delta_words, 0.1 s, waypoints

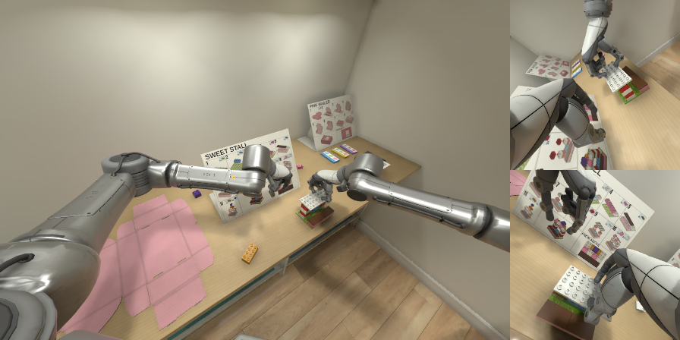R 253 536 477, -4 100 -2, -53 0 85, 19, tips 15 23 122, 18 71 124, 7 47 80, -11 43 71. L 91 502 468, -4 100 8, -81 1 -59, 21, tips 14 -25 134, 17 -77 136, 7 -47 80, -11 -43 71. Base. Head 9 40. Camera 642, 0 64 77, 100 0 0

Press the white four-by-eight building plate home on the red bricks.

R close 7t501505500i501495500m500500500r500500500 L down 1 tipaway 0 open 1t500500500i500500500m500500501r500500500 B500500500 E498500
